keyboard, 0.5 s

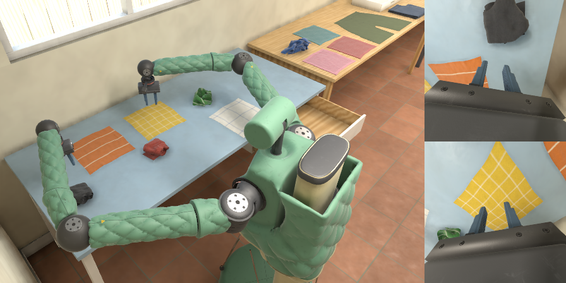R -342 1072 1552, 0 100 0, -99 0 -15, 38. L -658 1084 1090, 9 99 7, -93 11 -35, 34. Base. Camera 2031, -1 66 75, 100 1 0

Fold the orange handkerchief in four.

R> a53 f5 s31 e16 x4 L> a6 r2 w50 k3 e18 j5 z3
